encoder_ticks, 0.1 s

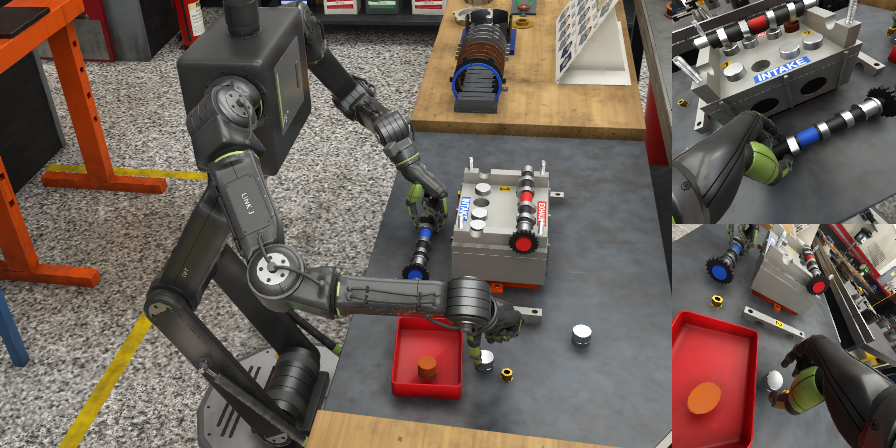R joints 42 49 -36 66 94 -77 -72, 515 -351 52, 1 3 -100, 34 94 3, 26, tips 15 18 125, 15 75 126, 6 43 74, -10 40 66, -21 39 59. L joints 18 35 -53 125 17 -73 71, 354 46 17, -12 -37 -92, -99 3 12, 7, tips 15 -38 120, 14 -75 124, 6 -45 62, -10 -43 56, -22 -41 51. Torso joints 464. Base. Camera 560 -1371 1026, -23 79 -57, 97 22 -7
2530,2610,1643,2800,3122,1175,1230,26,15,18,125,15,75,126,6,43,74,-10,40,66,-21,39,59,2248,2446,1443,3475,2245,1217,2856,7,15,-38,120,14,-75,124,6,-45,62,-10,-43,56,-22,-41,51,464,0,0,2048

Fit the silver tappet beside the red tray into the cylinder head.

2522,2598,1641,2779,3116,1187,1211,25,15,21,125,15,73,126,7,44,74,-10,40,66,-21,39,60,2248,2446,1442,3473,2247,1217,2855,7,15,-39,120,14,-75,125,6,-45,62,-10,-43,56,-21,-41,52,463,0,0,2048
